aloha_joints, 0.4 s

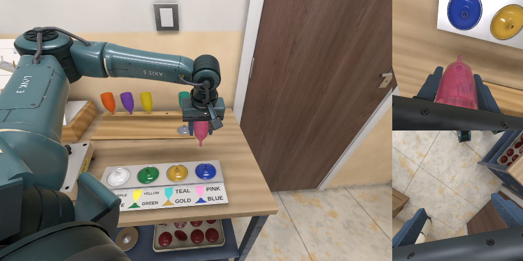R joints -23 134 51 102 -47 97 -137, 378 -247 333, 0 0 -100, 0 100 0, 110. L joints 115 55 -114 113 -93 83 -85, 459 277 119, 19 17 -97, -63 78 1, 50. Torso joints 361. Base. Head 35 38. Camera 101 49 451, 65 45 -61, 57 -82 0
[2.000, 0.957, -1.985, 1.970, -1.630, 1.457, -1.480, 0.45, -0.410, 2.346, 0.894, 1.776, -0.813, 1.696, -2.386, 1.00, 0.361, 0.000, 0.000, 0.000, 0.603, 0.662]

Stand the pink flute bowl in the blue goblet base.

[1.996, 0.909, -1.953, 2.138, -1.619, 1.482, -1.267, 0.43, -0.410, 2.346, 0.895, 1.777, -0.813, 1.696, -2.386, 1.00, 0.361, 0.000, 0.000, 0.000, 0.602, 0.662]
